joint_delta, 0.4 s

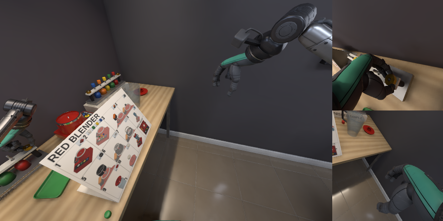R joints 86 61 -58 110 77 -84 31, 497 -218 366, -1 1 -100, 97 26 -1, 63, tips 15 7 125, 24 85 125, 6 85 125, -10 40 66, -22 39 59. L joints 32 53 -7 66 13 -107 100, 407 653 112, 1 0 -100, 55 -84 1, 23, tips 15 -28 124, 24 -65 125, 6 -65 125, -10 -40 62, -21 -39 56. Torso joints 320. Base. Head 0 36. Camera 112 0 567, 78 0 -63, 0 -100 0

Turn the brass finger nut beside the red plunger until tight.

R501499500499500499500501t500500500i500500500m500500500r500500500l500500500 L296596578657617657339485t501485496i499508498m500507497r500500496l501499498 B500500500 E499499
